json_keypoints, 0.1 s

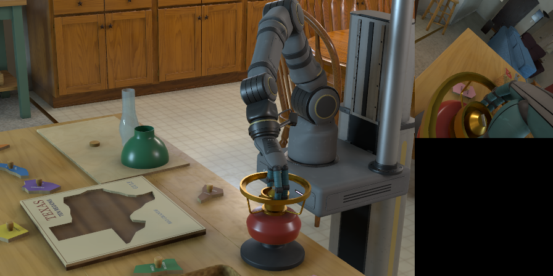R 410 328 145, 0 -1 -100, 30 95 -1, 53, tips 12 5 105, 18 70 105, 4 70 105. Base. Camera 1151 1360 720, -46 -82 -34, -87 49 1
{"arm": {"points": [410.1, 328.9, 265.1, 399.2, 293.7, 145.3, 421.0, 362.9, 144.9], "thumb": [12.2, 4.9, 104.6], "index": [17.8, 70.0, 105.3], "middle": [3.7, 70.0, 105.3]}, "base": [0.0, 0.0, 0.000]}

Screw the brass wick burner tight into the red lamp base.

{"arm": {"points": [409.5, 328.9, 264.6, 392.0, 305.8, 144.8, 426.5, 350.7, 144.5], "thumb": [13.3, 24.5, 102.6], "index": [17.6, 56.6, 104.1], "middle": [3.7, 63.9, 103.7]}}
